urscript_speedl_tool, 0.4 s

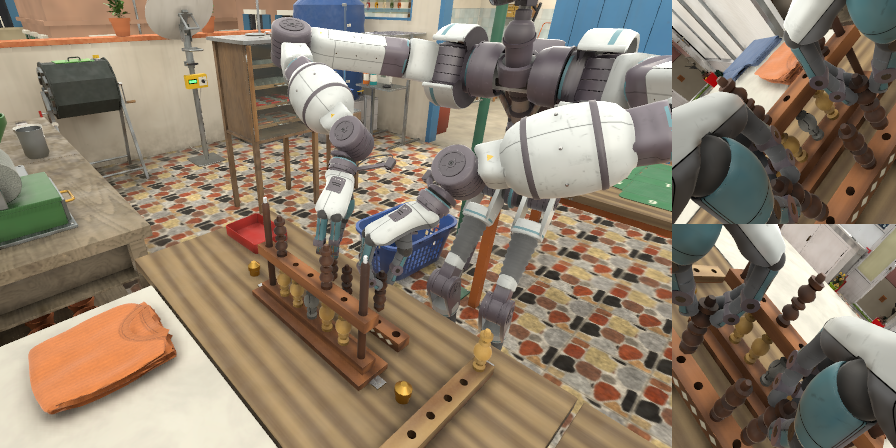R -8 481 754, -10 99 -5, -37 -8 -92, 10, tips 21 42 153, 34 73 155, 9 72 154. L 94 480 641, -6 99 -9, 96 8 27, 11, tips 22 -41 153, 34 -72 154, 9 -72 155. Base. Camera 623, 0 49 87, 100 0 0

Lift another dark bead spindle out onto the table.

speedl(in_tool([0.005, -0.003, 0.038, 0.00, 0.02, -0.02]), a=5) # right
rq_move(255) # right
set_thumb([-0.001, -0.011, 0.005]) # right
set_index([0.000, 0.000, 0.000]) # right
set_middle([0.001, 0.005, 0.000]) # right
speedl(in_tool([0.005, 0.005, 0.038, 0.00, 0.00, 0.00]), a=5) # left
rq_move(255) # left
set_thumb([0.000, 0.000, 0.000]) # left
set_index([0.000, 0.000, 0.000]) # left
set_middle([0.000, 0.000, 0.000]) # left
set_base([0.000, 0.000, 0.000])
